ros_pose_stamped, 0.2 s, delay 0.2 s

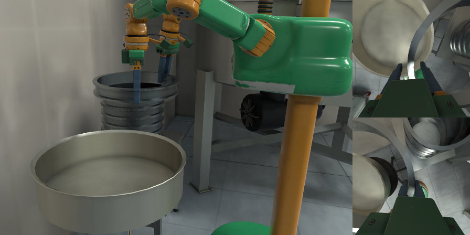R 385 -63 347, 16 -8 -98, -44 -90 0, 18. L 394 182 337, 2 -4 -100, 35 -93 4, 50. Camera 85 987 547, 22 -93 -30, -97 -24 3
right_pose: {position: {x: 0.3851, y: -0.0632, z: 0.3466}, orientation: {x: 0.971, y: -0.223, z: 0.086, w: 0.020}}
right_gripper: {position: 0.0177}
left_pose: {position: {x: 0.3938, y: 0.1817, z: 0.3373}, orientation: {x: 0.983, y: 0.180, z: 0.007, w: 0.021}}
left_gripper: {position: 0.0500}

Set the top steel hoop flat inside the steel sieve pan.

right_pose: {position: {x: 0.3854, y: -0.0626, z: 0.3481}, orientation: {x: 0.971, y: -0.224, z: 0.088, w: 0.011}}
right_gripper: {position: 0.0004}
left_pose: {position: {x: 0.3943, y: 0.1822, z: 0.3371}, orientation: {x: 0.983, y: 0.180, z: 0.005, w: 0.021}}
left_gripper: {position: 0.0000}
